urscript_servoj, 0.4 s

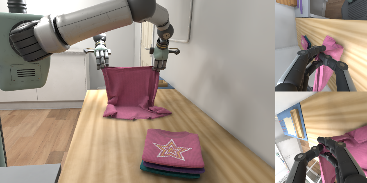R joints 114 31 -112 81 -46 27 -92, 692 -73 218, 25 52 -82, -35 -74 -58, 0, tips 0 -3 142, 23 -1 143, 0 14 148, -23 1 143. L joints 73 50 -55 114 -76 33 54, 430 62 214, -24 -73 -64, 21 61 -77, 0, tips 0 3 142, 23 4 143, 0 -14 149, -23 4 143. Torso joints 647. Base. Camera -21 -988 398, 52 81 -27, 84 -54 3
servoj([1.9917, 0.5454, -1.9500, 1.4118, -0.8097, 0.4762, -1.6012]) # right
rq_move(255) # right
set_thumb([0.000, -0.003, 0.142]) # right
set_index([0.023, -0.001, 0.143]) # right
set_middle([0.000, 0.014, 0.148]) # right
set_ring([-0.023, 0.001, 0.143]) # right
servoj([1.2804, 0.8648, -0.9554, 1.9963, -1.3247, 0.5808, 0.9464]) # left
rq_move(255) # left
set_thumb([0.000, 0.003, 0.142]) # left
set_index([0.023, 0.004, 0.143]) # left
set_middle([0.000, -0.014, 0.149]) # left
set_ring([-0.023, 0.004, 0.143]) # left
set_torso([0.647])
set_base([0.000, 0.000, 0.0000])

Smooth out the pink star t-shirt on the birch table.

servoj([2.0373, 0.5324, -1.9457, 1.3891, -0.8421, 0.5196, -1.5948]) # right
set_thumb([0.000, 0.008, 0.136]) # right
set_index([0.023, 0.000, 0.143]) # right
set_middle([0.000, -0.002, 0.142]) # right
set_ring([-0.023, 0.000, 0.143]) # right
servoj([1.3358, 0.8549, -0.9358, 1.9874, -1.3494, 0.6218, 0.9835]) # left
set_thumb([0.000, -0.009, 0.136]) # left
set_index([0.023, 0.003, 0.143]) # left
set_middle([0.000, 0.004, 0.142]) # left
set_ring([-0.023, 0.003, 0.143]) # left
set_torso([0.619])
set_base([0.000, 0.000, 0.0002])
